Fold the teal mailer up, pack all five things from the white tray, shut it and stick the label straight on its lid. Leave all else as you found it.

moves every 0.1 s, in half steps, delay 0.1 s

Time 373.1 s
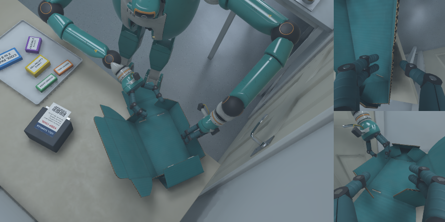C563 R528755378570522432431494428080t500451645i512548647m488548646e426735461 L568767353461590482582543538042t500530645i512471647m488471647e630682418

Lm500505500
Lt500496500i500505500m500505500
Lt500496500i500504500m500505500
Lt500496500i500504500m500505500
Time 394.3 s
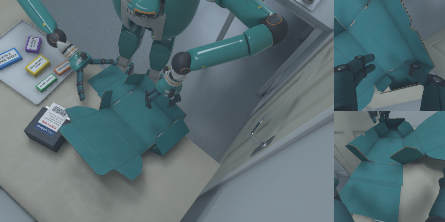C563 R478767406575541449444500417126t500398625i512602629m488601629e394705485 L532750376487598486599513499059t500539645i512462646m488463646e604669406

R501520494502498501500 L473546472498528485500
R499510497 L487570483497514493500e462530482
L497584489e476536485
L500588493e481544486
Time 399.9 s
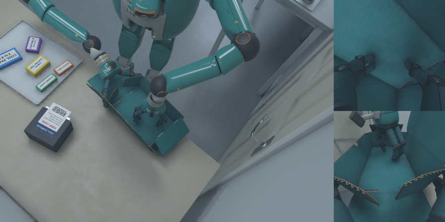C563 R503767396563534430426497432126t500405631i512597633m488589637e406733479 L527774370495599487598502481060t500539645i512463647m488463646e592681399

R498502496501502498500t500517510i500487508m500485507 Lt500496501
Rt500514507i500489505m500484506
Rt500515508i500488505m500482508
Rt500510506i500496501m500487506
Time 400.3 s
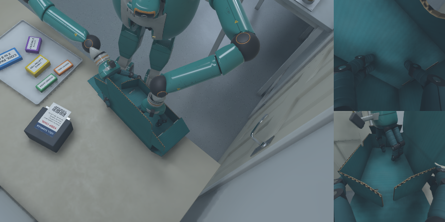C563 R503767397563534430426498433126t500414637i512584640m488581641e406733480 L527774370495599487598502481060t500539646i512462647m488463646e592681399

Rt500506504i500502498m500490505 Lt500496500
R500504493t500503502i500506496m500495502 L502516501t500503500i500493500m500493500
Rt500500501i500507496m500497502 L502502501t500513501i500482500m500485501
Rt500498499i500503499m500500501 L503478502t500526499i500470498m500477500
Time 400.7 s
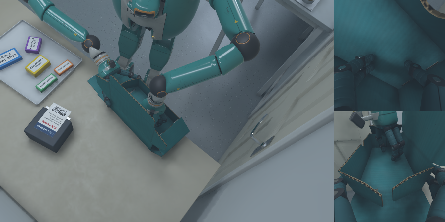C563 R502767396563534430426498433126t500412636i512587637m488581641e406733480 L527773370495599487598502481067t500541646i512458647m488457647e592681399

Rt500498499i500501500 L503440502t500527498m500482500
L502410504t500514498i500489499e521450515
Ri500498502m500498501 L505402503t500503500i500500501e519448519
Ri500499501m500499500 L511410497500506504500t500498501i500504501e532460520
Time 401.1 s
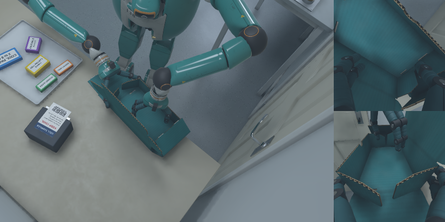C563 R502767396562534430426498433126t500408634i512589637m488584641e406733480 L528756370494599487598503481110t500564645i512436646m488440647e597672402

Rt500501501i500499500m500500499 L521426480498520515500t500498501e554478523
Ri500500499 L535454465500532523500e570502524
Rt500501501 L541468452498538529500
L543486449497542531500
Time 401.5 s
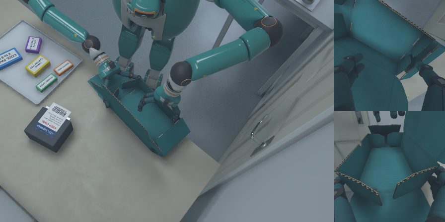C563 R502767396563534430426498433126t500408634i512590636m488585639e406733480 L534744364476596489590518461106t500563646i512439647m488439647e610671408

Ri500498502m500499501 L541490448496542533500
Rt500503502i500496503m500498502 L540494447496538537500
Ri500495503 L537508447497528543500
Ri500497502m500499501 L531526449500514547500
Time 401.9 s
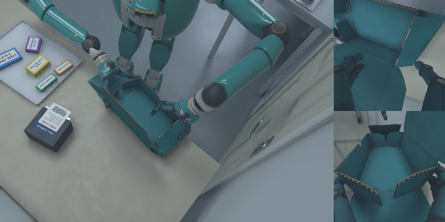C563 R502767396563534430426498433126t500408634i512589637m488585640e406733480 L542742352448585497568540439106t500562646i512439647m488439647e620680410

Rt500502501i500498501 L523542455505498550500
Rt500501501i500499500 L514552466507488546500
Ri500500499 L506558483505488534500e513574506
L500558496504490521500e511570509
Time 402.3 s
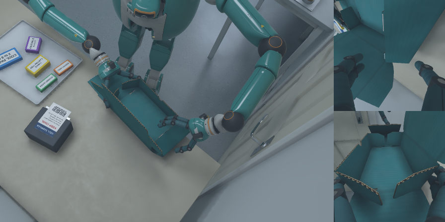C563 R502768396563534430426498433126t500407634i512589636m488585640e406733480 L545752345423564497554562444106t500563646i512439647m488439647e624697411

Ri500501500 L496552502503494514500e506560509
L498536503502496508500e505544508
L498520503
Rm500499500 L499504502
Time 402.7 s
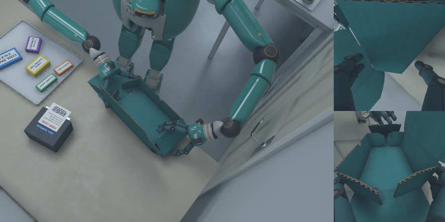C563 R502768396563534430426498433126t500407634i512592635m488586640e406733480 L544760346419559495552567447106t500563646i512439647m488439647e625706413

hold
hold
L500502500
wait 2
L499502502
hold
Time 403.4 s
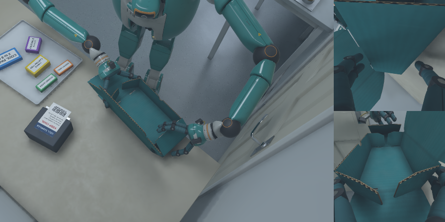C563 R502768396563534430426498433126t500407634i512592635m488586639e406733480 L544760346419559495552567446106t500563646i512439647m488439647e625706413

L500502500
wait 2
R501500498
R503500499
R505500499
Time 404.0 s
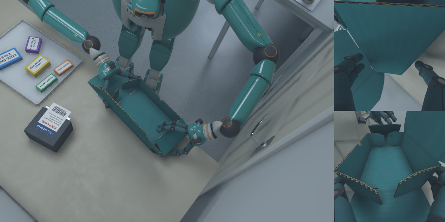C563 R503768396563534430426498433126t500407634i512592635m488586639e406733480 L544760346419559495552567446106t500562646i512439647m488439647e625706413

hold
hold
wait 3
R502502501
R501504503
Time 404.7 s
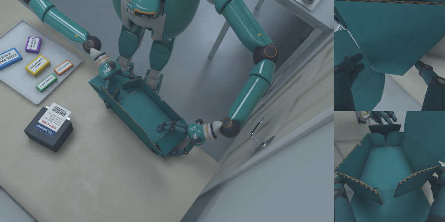C563 R503768396563534430426498433126t500407634i512592635m488586639e407734479 L544760346419559495552567446106t500562646i512439647m488439647e625706413

hold
hold
hold
L498504503t500494500i500505500m500505500
L494506506t500490500
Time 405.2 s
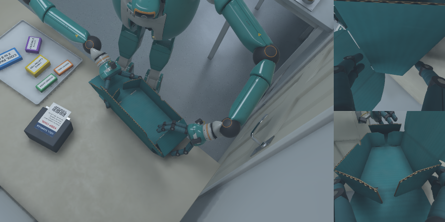C563 R503768396563534430426498433126t500407634i512592635m488586639e407734480 L544760346419559495552567446106t500562646i512439647m488439647e625706413

L489504510i500505500m500505500e504510505
L488500512t500499500i500505500m500505500e506512506
L491496511t500501500i500505500m500505500e504502505
L492490509t500501500
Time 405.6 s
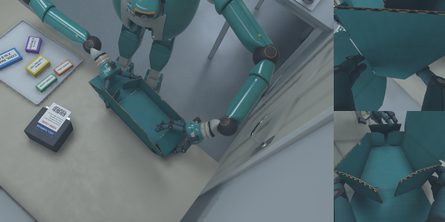C563 R503768396563534430426498433126t500407634i512592635m488586639e407734480 L542761348419559495552567446093t500555646i512445647m488446646e625708414

L492488509t500498500i500503500
L492492509t500496500i500504500m500504500
L494494506t500488501i500510501m500510501
Lt500482500i500514500m500514500
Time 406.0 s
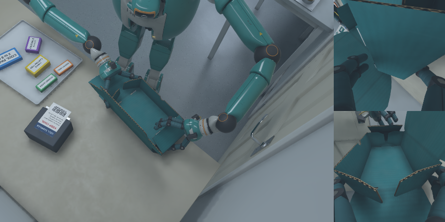C563 R503768396563534430426498433126t500407634i512592635m488586639e407734480 L540759350419559495552567446088t500554646i512450646m488450646e626706414

L500500500t500499500i500498500m500498500
Lt500505499
Lt500510499
Lt500506499
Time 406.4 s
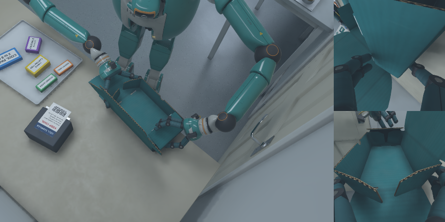C563 R503768396563534430426498433126t500407634i512592635m488586639e407734480 L540759350419559495552567446082t500551646i512452647m488452647e626706414

L500498500t500503499m500498500
hold
hold
Lt500499500
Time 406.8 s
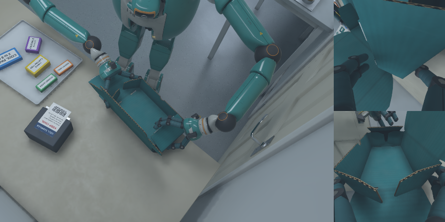C563 R503768396563534430426498433126t500407634i512592635m488586639e407734480 L540758350419559495552567446089t500555645i512449647m488449647e626706414

hold
Lt500498501
L499498502t500497501i500508500m500508500
L496496502i500512500m500512500
L494496506t500498500i500512500
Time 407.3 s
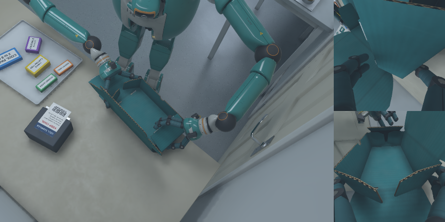C563 R503768396563534430426498433126t500407634i512592635m488586639e407734480 L540758350419559495552567446082t500554645i512455647m488455647e626706414

L493498507i500511500m500511500
L493500507t500493500i500501500m500501500
L494502506t500483500i500505499m500505499
L495504504t500474498i500510498m500511498
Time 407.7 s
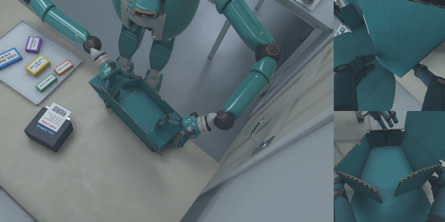C563 R503768396562534430426498433126t500407634i512592635m488586639e407734480 L538758352419559495552567446070t500549645i512462647m488462647e627706414

L495504504498500499500t500476498i500513498m500513498
L496506502497500498500t500476495i500519497m500519497
L499506502497500498500t500502501i500495501m500495501
L498506503498502496500t500507502i500491502m500491502
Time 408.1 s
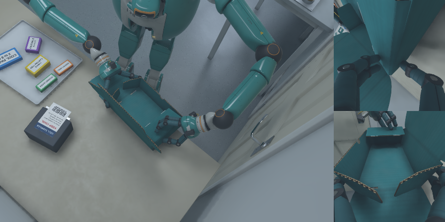C563 R503768396563534430426498433126t500407634i512592635m488586639e407734480 L538759352420560493553565445034t500528644i512477645m488477645e627706414

Rt500502501 L498506503t500510502i500487502
L500502500498500499500t500506501i500494501
Lt500502500i500498500
Rt500503502i500495503 L500500500
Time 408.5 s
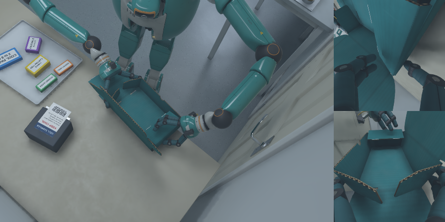C563 R503768396562534430426498433126t500407633i512592635m488586639e407734480 L538760352421561493554563444057t500539646i512465647m488466647e627705414

Ri500492505m500497502 Lt500498500
Rt500504503i500491505m500496502
Rt500503502i500494503m500497501 Lt500497500
Ri500497502m500499501 Lt500496500
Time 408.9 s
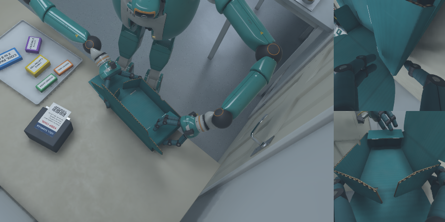C563 R503768396562534430426498433126t500407634i512589637m488585640e407734480 L538760352421561493554563444056t500539646i512465647m488466647e627705414

hold
Rt500502501i500499500 Lt500496499
Ri500499500 Lt500496499
Rt500501501i500499500m500499500 Lt500496499
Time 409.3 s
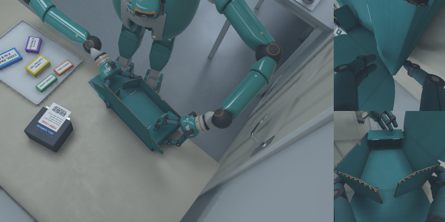C563 R503768396562534430426498433126t500408634i512590636m488586640e407734480 L538760352421561493554563444054t500536646i512465647m488466647e627705414

hold
R501500498i500500501 Lt500497500
R502500497 L497500501t500497500
R505500496t500502501i500499501 L496500502
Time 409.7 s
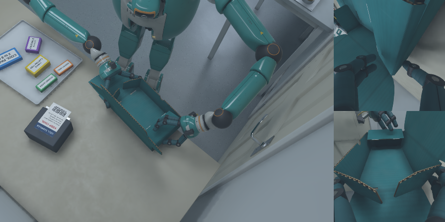C563 R503768396562534430426498433126t500407634i512592635m488586639e407734480 L538760352421561493554563444053t500535645i512465647m488466647e627706414

R505500496i500497501 L498500503
R505500496t500503502i500494503m500498502
R506498494t500504503i500491505m500496502
Rt500505503i500491505
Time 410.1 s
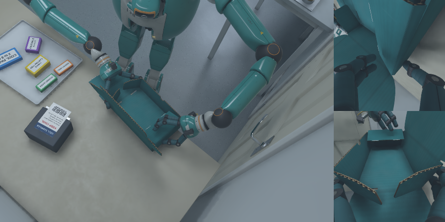C563 R504768395562534430426498433126t500406633i512591635m488586639e408734479 L538760352421561493554563444054t500537646i512465647m488466647e627705414

Rt500504503i500493504m500497501
Ri500497502m500499500 Lt500495499
Rt500503502i500498501
Ri500497502m500499501
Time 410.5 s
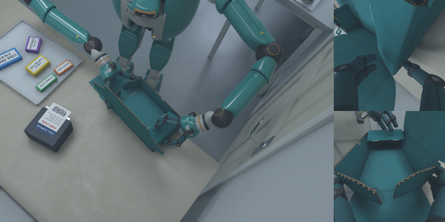C563 R504768395562534430426498433126t500406633i512589636m488585639e408734479 L538760352421561493554563444054t500537645i512465647m488466647e627705414

R501500498t500506504i500493504m500497502 Lt500495499
R500500500t500509505i500489505m500494503
Rt500510506i500488506m500493503 Lt500495500
Lt500495500
hold
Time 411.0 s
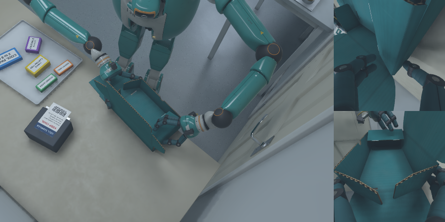C563 R504768395563534430426498433126t500410635i512584639m488582641e408734479 L538760352421561493554563444054t500536645i512465647m488466647e627705414

Ri500492504m500496502
Rt500504503i500494504
Rt500504502i500495503m500497502 Lt500494499
Ri500496502
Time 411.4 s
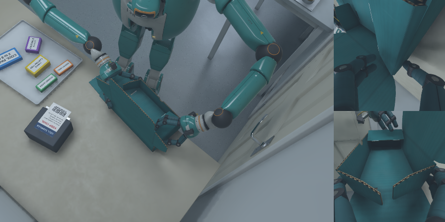C563 R504768395563534430426498433126t500410636i512583640m488581641e408734479 L538760352421561493554563444054t500536646i512465647m488466647e627705414

R503500499t500503502i500499501m500500501 L497504505494500494500t500498500i500505500m500505500
Rt500502501i500501499 L494510506483500482500t500499500
L493514507473500472500t500501500i500505500m500505500
Ri500501499m500500499 L496520507469500467500t500500499i500505500m500505500e497452493
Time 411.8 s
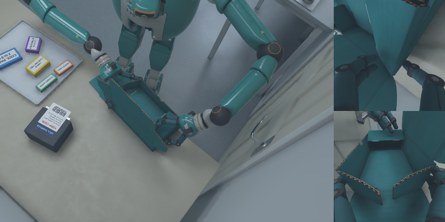C563 R504768395562534430426498433126t500410636i512584639m488583642e408734479 L538761352427567487559552439050t500536646i512469647m488469647e627701414

R501500498t500501501i500501499 L497524505468500469500t500499500i500505500m500505500e492454490
Ri500500501m500499500 L498524503470498472500t500499500i500499500m500505500
Rt500503503i500496503m500497502 L499522502472500473500t500500501i500498500m500505500
Rt500507504i500491505m500494503 L500520500473500472500m500505500
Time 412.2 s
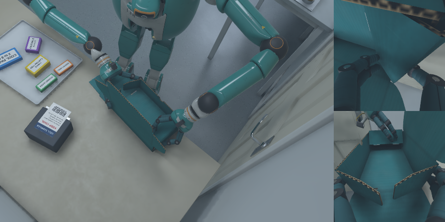C563 R504768395563534430426498433126t500409635i512587638m488584640e407734479 L537766353444577470568522430046t500536645i512471647m488475647e625693412

Rt500506504m500495503 L501520498475500475500m500505500
Rt500505503i500494503m500497502 L502518497478498479500m500505500
Rt500502501i500499500m500500501 L504516498481498481500m500505500
Ri500502499m500501500 L505510496485500486500t500495499i500503500m500503499
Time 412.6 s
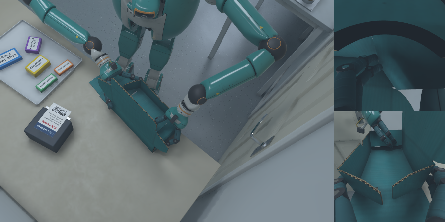C563 R504768395563534430426498433126t500411637i512583641m488582642e407734479 L538770353457579456569497428045t500537646i512469647m488480647e623694410

Rt500501501i500503499 L503506495493500493500t500493498i500505499m500503498
Ri500503499 L502502497t500493498i500505499m500504498
Rt500500501i500502499 L505498496503500502500t500495499i500505499m500504499
Rt500501500m500499500 L506498494507500507500t500497500m500504500
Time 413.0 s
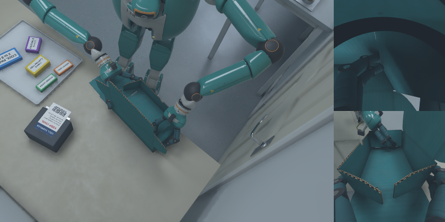C563 R504768395563534430426498433126t500410636i512587639m488583641e407734479 L538771352461579452569491428035t500530644i512474646m488482646e623695410

Rt500501500 L504498493510500511500t500496500i500503500m500505500
Rm500499500 L503498495510500511500t500495500i500504500m500505499
Ri500499500 L506498494511500509500t500494499i500505499m500506498
Rt500501501i500499500 L506498494511500509500t500493499i500506499m500508498
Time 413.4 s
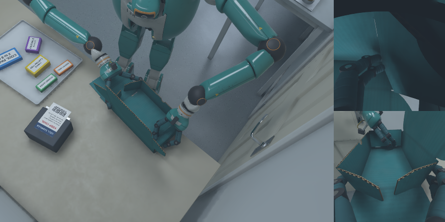C563 R504768395562534430426498433126t500410636i512589638m488584641e407734479 L539771351455579458570501428029t500527645i512477646m488484646e623694411

L505498496508500510500t500493499i500506499m500509498
L502498497506500509500t500493499m500509498
L501498498t500492498i500505499m500509497
L500500500503500502500t500491497i500506499m500509497
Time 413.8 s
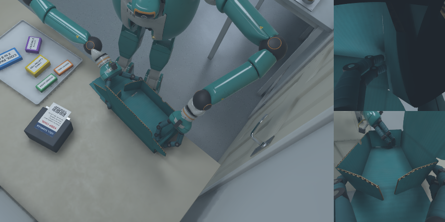C563 R504768395562534430426498433126t500409636i512589637m488584641e407734479 L540771350450578462569510429019t500522644i512483645m488490645e624693411

Ri500499501 L500500500502500501500t500491497i500506499m500509497
Lt500490497i500505499m500509497
Lt500490497i500505499
Lt500489497i500504499m500508498
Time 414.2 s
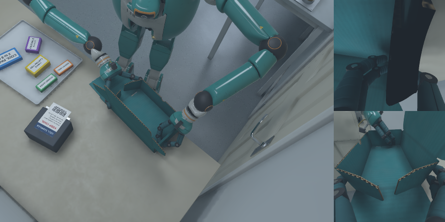C563 R504768395562534430426498433126t500409636i512590637m488584641e407734479 L540771350450578463569510429009t500518643i512489644m488494644e624693411

Lt500489497i500505499m500509497
Lt500488496i500504499m500511496
L496500502500500500500t500487495i500505499m500513495
L496502502496498495500t500486495i500504499m500514494e495492497
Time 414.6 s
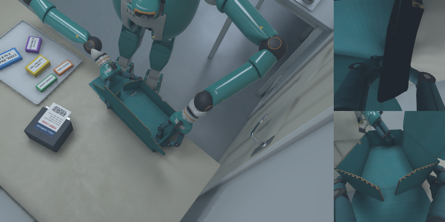C563 R504768395562534430426498433126t500409636i512590637m488584640e407734479 L541771350450578463569510429005t500516644i512494643m488494645e624693411

R504500498 L495502504493496493500t500485494i500505499m500515494e493492496
R505500496 L495500504491498492500t500483493i500505498m500515493
L498504503492500490500t500482492i500506497m500516492
R505500496 L496504502490500489500t500480491m500516492
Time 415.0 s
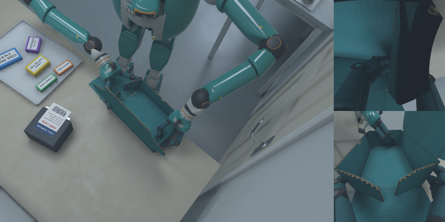C563 R504768395562534430425498433126t500409635i512590637m488585640e408734479 L540771350455579458571502429004t500517644i512495643m488496646e623692411

R505500496 L496504502491500492500i500507497m500517492
L496504502494500494500
hold
hold
